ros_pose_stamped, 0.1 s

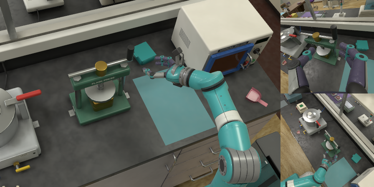R 63 -469 1237, 44 -80 -42, -90 -40 -18, 54, tips 0 -35 122, 10 33 123, -10 33 123. Camera 476 98 2157, -30 -44 -84, -91 40 12
pose: {position: {x: 0.0631, y: -0.4692, z: 1.2367}, orientation: {x: 0.678, y: -0.498, z: 0.490, w: 0.227}}
gripper: {position: 0.0543}
thumb: {thumb_x: 0.0000, thumb_y: -0.0354, thumb_z: 0.1223}
index: {index_x: 0.0097, index_y: 0.0333, index_z: 0.1230}
middle: {middle_x: -0.0097, middle_y: 0.0334, middle_z: 0.1230}

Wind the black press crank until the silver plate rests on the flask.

pose: {position: {x: 0.0586, y: -0.4965, z: 1.2260}, orientation: {x: 0.668, y: -0.431, z: 0.532, w: 0.292}}
gripper: {position: 0.0552}
thumb: {thumb_x: 0.0000, thumb_y: -0.0354, thumb_z: 0.1224}
index: {index_x: 0.0097, index_y: 0.0344, index_z: 0.1230}
middle: {middle_x: -0.0097, middle_y: 0.0344, middle_z: 0.1230}
